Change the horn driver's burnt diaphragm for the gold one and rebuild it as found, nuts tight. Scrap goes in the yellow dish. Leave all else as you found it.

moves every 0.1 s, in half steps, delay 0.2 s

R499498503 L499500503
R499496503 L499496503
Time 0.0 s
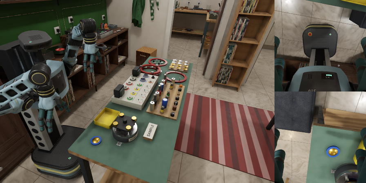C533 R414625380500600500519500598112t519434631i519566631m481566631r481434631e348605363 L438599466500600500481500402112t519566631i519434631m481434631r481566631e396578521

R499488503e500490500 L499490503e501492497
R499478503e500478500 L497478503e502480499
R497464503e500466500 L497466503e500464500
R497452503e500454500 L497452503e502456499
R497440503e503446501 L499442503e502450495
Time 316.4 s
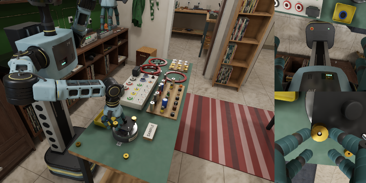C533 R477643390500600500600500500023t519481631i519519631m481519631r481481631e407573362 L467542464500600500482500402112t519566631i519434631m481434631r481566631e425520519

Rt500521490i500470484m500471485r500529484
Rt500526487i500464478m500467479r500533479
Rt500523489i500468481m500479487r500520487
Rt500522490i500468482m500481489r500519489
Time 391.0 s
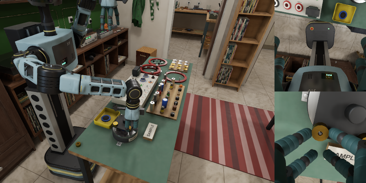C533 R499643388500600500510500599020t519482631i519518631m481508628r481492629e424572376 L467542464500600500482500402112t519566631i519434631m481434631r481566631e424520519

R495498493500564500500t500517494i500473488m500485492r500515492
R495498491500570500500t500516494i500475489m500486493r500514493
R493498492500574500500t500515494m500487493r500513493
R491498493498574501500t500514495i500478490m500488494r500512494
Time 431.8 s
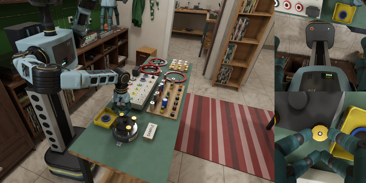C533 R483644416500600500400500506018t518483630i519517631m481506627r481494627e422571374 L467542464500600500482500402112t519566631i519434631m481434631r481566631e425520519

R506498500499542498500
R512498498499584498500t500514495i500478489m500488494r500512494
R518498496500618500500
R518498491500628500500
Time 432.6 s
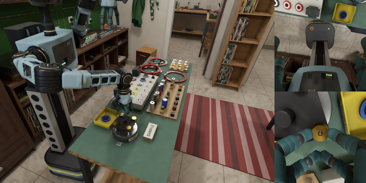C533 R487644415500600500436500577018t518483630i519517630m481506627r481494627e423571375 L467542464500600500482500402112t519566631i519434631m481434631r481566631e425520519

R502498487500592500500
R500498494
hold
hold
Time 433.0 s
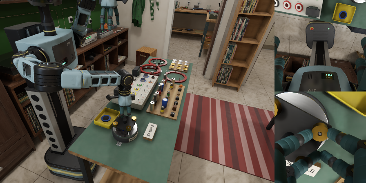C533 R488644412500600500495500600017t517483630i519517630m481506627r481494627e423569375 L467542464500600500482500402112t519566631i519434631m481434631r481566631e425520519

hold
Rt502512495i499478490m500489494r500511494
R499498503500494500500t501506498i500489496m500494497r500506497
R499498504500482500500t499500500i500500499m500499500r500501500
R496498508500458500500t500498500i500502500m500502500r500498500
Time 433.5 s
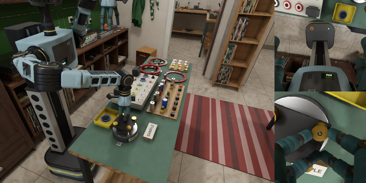C533 R488644412500600500499500600018t517483630i519517630m481506627r481494627e423569375 L467542464500600500482500402112t519566631i519434631m481434631r481566631e425520519

R495498515500426500500t500496500i500504500m500504500r500496500
R491498518500400500500t500496500i500503500m500504500r500496500
R490500519498386501500t500498500
R488500515498402501500t501503501i500496501m500506504r500494504
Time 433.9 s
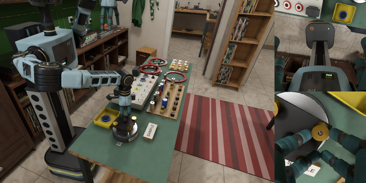C533 R488643413500600500472500596024t517480630i519520630m481509627r481491627e423570376 L467542464500600500482500402112t519566631i519434631m481434631r481566631e425520519

R491498512500434500500t502503501i500496501
Rt501503501
R497498503500486500500t501500500i500498500m500501501r500499501
R500500500500506500500t500509497i500485495m500487495r500513495
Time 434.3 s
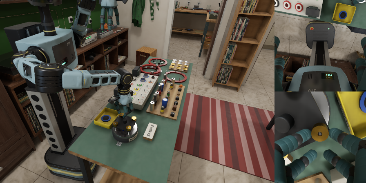C533 R486644415500600500429500570023t518481631i519519631m481514631r481486631e423571375 L467542464500600500482500402112t519566631i519434631m481434631r481566631e425520519

R501500497500532500500t500517493i500474488m500476488r500524488
R504498494499554498500t500517492i500473486m500476487r500524487
R506498492499568498500t500515494i500475489m500485493r500515493e504492505
R506498492500572500500t501513496i500479491m500489495r500511495
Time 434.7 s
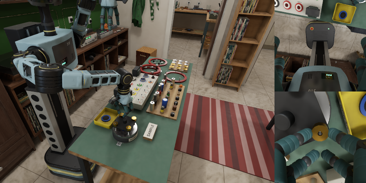C533 R487644415500600500433500574019t518483630i519517631m481505628r481494627e423571375 L467542464500600500482500402112t519566631i519434631m481434631r481566631e425520519

R503498490500574500500t501512496i500480491m500490495r500510495
R499498490500574500500t501511497i500482493m500491496r500509496
R496498489500576500500t501509497i500485494m500494497r500506497
R497498491500562500500t501508497i500487495m500496498r500504498
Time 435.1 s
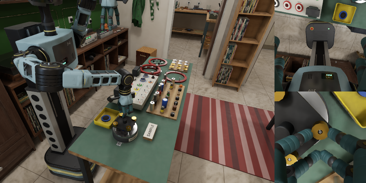C533 R488644413500600500467500594018t518483630i519517631m481506628r481494628e423570376 L468542464500600500482500402112t519566631i519434631m481434631r481566631e424520519

R498498494500540500500t501507498i500489496m500497499r500503499
Rt501506499i500490497m500498500r500502500
Rt501505499i500490497m500499500r500501500
Ri500491497
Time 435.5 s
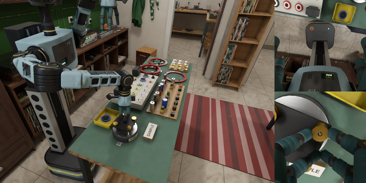C533 R488644412500600500498500600019t518483631i519517631m481506628r481494628e423570375 L467542464500600500482500402112t519566631i519434631m481434631r481566631e425520519

Rt500504499i500492498m500501500r500499500
Rt500502499i500495498
Rt500501500i500498500
R499498503t500499500i500501500
Rt500497500i500503500m500503500r500497500
Rt500495500i500505500m500505500r500495500
Rt501493499i500506499m500512501r500488501
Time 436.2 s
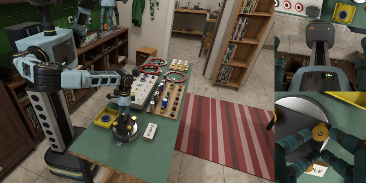C533 R488644412500600500499500600022t518481631i519519632m481508629r481492629e423570375 L467542464500600500482500402112t519566631i519434631m481434631r481566631e425520519

Rt501497500i500502500m500512502r500488502
Rt501500500
Ri500499500m500506501r500495501
Rt500501500r500497500
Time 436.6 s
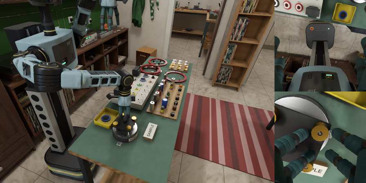C533 R488644412500600500499500600032t519476631i519524631m481519630r481481630e423570375 L467542464500600500482500402112t519566631i519434631m481434631r481566631e425520519

R499494503r500498500
R499476503
R498454501t500494500i500506500m500506500r500493500
R492426503t500483500i500517500m500517500r500483500
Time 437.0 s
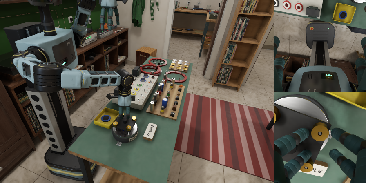C533 R488643412500600500499500600030t519477631i519523631m481523631r481477631e423569375 L467542464500600500482500402112t519566631i519434631m481434631r481566631e425520519

R488406502r500484500
R480390503
R473386503
R468404505
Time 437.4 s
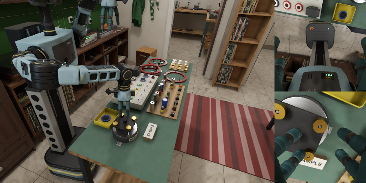C533 R487632412500600500499500600059t519462631i519537632m481536631r481463631e420564374 L467542464500600500482500402112t519566631i519434631m481434631r481566631e425520519

R470428504
R478460504m500501500
R488480502
hold
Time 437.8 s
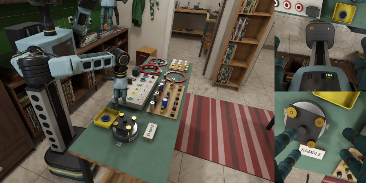C533 R483617412501600500499500600064t519460631i519540631m481539631r481461631e417559372 L467542464500600500482500402112t519566631i519434631m481434631r481566631e425520519

hold
hold
R497498503
hold
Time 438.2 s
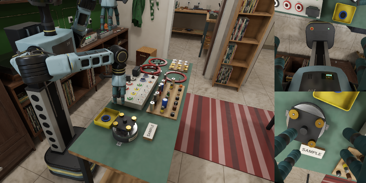C533 R482615412500600500499500600064t519460631i519540631m481540631r481460631e416559372 L467542464500600500482500402112t519566631i519434631m481434631r481566631e425520519

hold
R497498503
Re502492506
hold
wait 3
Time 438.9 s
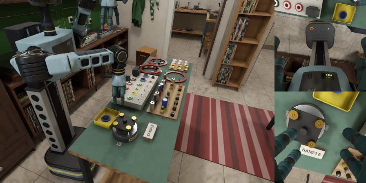C533 R482615412500600500499500600064t519460631i519540631m481540631r481460631e416558372 L467542464500600500482500402112t519566631i519434631m481434631r481566631e425520519

hold
hold
hold
hold
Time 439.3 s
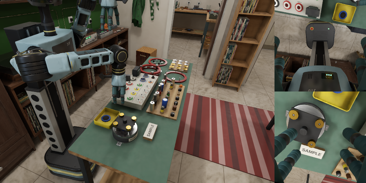C533 R482615412500600500499500600064t519460631i519540631m481540631r481460631e416558372 L467542464500600500482500402112t519566631i519434631m481434631r481566631e425520518

hold
hold
hold
hold
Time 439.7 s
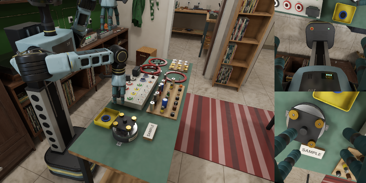C533 R482615412500600500499500600064t519460631i519540631m481540631r481460631e416558372 L467542464500600500482500402112t519566631i519434631m481434631r481566631e425520519

done
